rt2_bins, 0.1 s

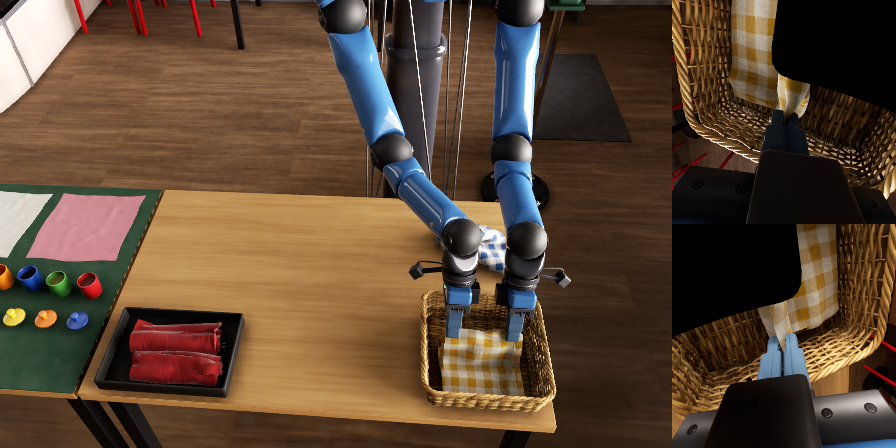R 731 -13 84, 36 -5 -93, 92 -12 37, 6. L 747 111 84, 36 -5 -93, -92 12 -37, 4. Base. Camera 1439 -252 1156, -70 0 -72, 3 100 -3

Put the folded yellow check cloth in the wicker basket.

0 124 129 124 129 133 128 240 124 129 124 129 133 128 255 128 128 128
